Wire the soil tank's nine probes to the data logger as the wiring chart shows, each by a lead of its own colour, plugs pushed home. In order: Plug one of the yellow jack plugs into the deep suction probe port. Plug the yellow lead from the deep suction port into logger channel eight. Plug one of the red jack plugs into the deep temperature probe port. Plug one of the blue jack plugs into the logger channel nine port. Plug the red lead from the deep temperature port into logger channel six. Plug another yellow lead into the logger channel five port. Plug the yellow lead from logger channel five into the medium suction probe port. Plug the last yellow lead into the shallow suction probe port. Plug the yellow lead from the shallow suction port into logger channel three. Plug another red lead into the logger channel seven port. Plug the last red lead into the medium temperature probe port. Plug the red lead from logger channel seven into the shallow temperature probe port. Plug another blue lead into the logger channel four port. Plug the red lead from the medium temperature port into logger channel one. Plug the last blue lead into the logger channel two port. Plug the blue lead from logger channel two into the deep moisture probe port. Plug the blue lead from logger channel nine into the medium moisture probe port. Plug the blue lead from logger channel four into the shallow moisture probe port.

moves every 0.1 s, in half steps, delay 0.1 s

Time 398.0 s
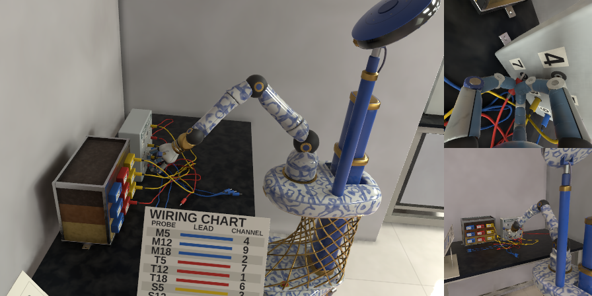C530 R438736605425566504472463588002t500487633i502501624m493510632e545646629

R498500498500498510500t500507496i502501504m504491495
Rt500507496i503501504m504491496
R498498500t500506497i504502505m502492497
R498498500500500502500t500505497i505502505m501492497
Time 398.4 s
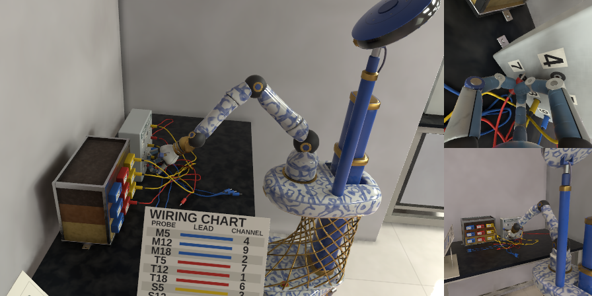C530 R438736605421561504474461588002t500488633i502501625m493511633e545646630

Rt500504497i505503505m500493497
hold
Rt500504498m501493498
Ri504502504m501494498
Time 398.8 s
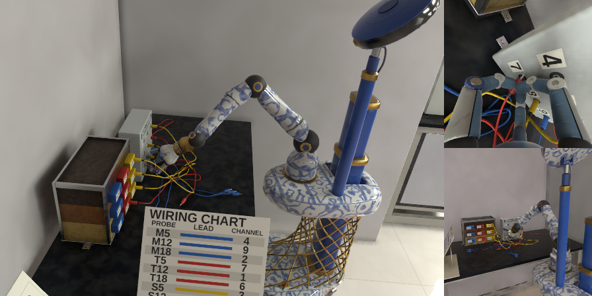C530 R438736605420560504474460588004t500487634i504502627m492510633e545646631

hold
Ri503502504m500494498
Rt500504498
Ri503502503
